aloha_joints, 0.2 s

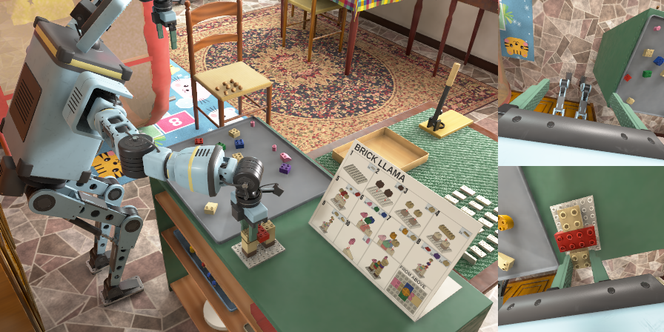R joints 86 99 -57 54 96 -91 -44, 265 -819 92, 0 0 -100, 1 -100 0, 30. L joints 156 14 -87 89 123 -101 79, 432 17 317, 0 0 -100, 0 -100 0, 110. Torso joints 332. Base. Camera -220 -1573 1036, 43 66 -62, 84 -54 0
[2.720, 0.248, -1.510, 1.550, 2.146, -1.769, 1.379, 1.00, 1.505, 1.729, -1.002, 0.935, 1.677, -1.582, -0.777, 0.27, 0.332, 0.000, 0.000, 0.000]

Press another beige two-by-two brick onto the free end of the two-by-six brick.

[2.720, 0.249, -1.510, 1.551, 2.147, -1.769, 1.379, 1.00, 1.502, 1.729, -1.014, 0.939, 1.685, -1.569, -0.774, 0.00, 0.332, 0.000, 0.000, 0.000]
